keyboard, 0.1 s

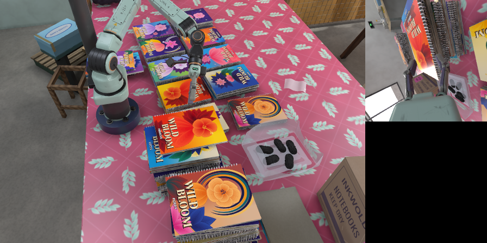R 19 626 632, -11 53 -84, -10 84 54, 45. Camera 847, -1 76 65, 100 2 0

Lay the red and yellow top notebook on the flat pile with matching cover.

> d1 f6 s10 x1
